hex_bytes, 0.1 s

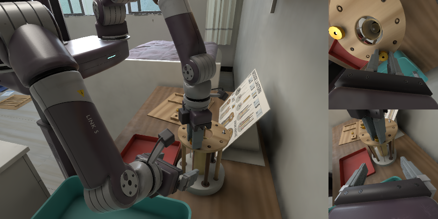R 15 372 333, 47 57 68, 82 1 -57, 94. L 75 373 431, 0 100 0, 26 1 -96, 27. Base. Camera 598, -2 52 86, 100 4 0

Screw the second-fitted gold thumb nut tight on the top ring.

800800800800800800000800800800800800AACFFF800800800
